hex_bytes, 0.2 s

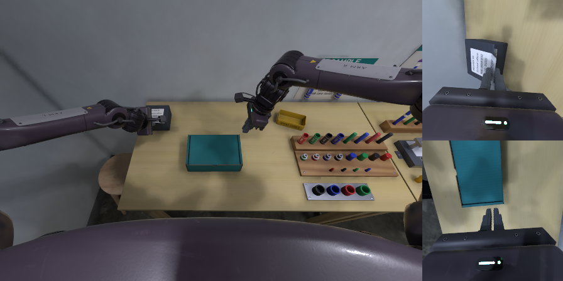R 137 557 399, -24 97 0, 0 0 100, 5. L -269 630 489, -1 81 59, 1 59 -81, 7. Base. Head 0 58. Camera 1530, 0 85 53, 100 0 0

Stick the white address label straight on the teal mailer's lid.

80080A806800800800EF18007C57F17EC7FF800FFF800800800800800
